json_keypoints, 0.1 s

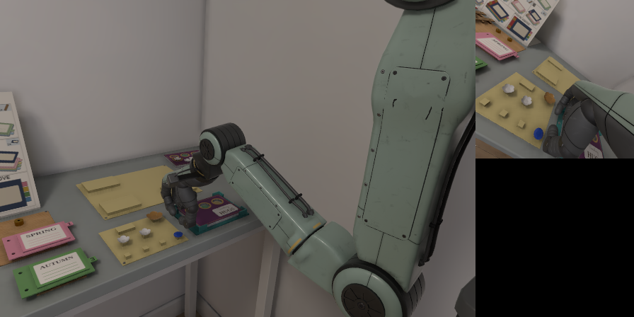R 497 68 27, 2 0 -100, 100 2 2, 14, tips 23 32 128, 23 78 130, 8 53 89, -13 48 80. Base. Camera -110 393 461, 72 -58 -37, -60 -80 8
{"arm": {"points": [494.0, 68.4, 147.1, 479.6, 67.7, 26.7, 513.6, 68.2, 27.5], "thumb": [22.5, 32.1, 128.5], "index": [23.5, 77.9, 130.4], "middle": [8.3, 52.6, 89.3], "ring": [-13.2, 48.5, 79.6]}, "base": [0.0, 0.0, 0.000]}

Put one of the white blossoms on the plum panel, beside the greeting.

{"arm": {"points": [501.0, 114.1, 148.0, 487.1, 114.3, 27.6, 520.6, 114.5, 28.4], "thumb": [22.5, 33.4, 128.6], "index": [23.5, 79.6, 130.6], "middle": [7.3, 52.6, 89.4], "ring": [-14.2, 48.5, 79.7]}}
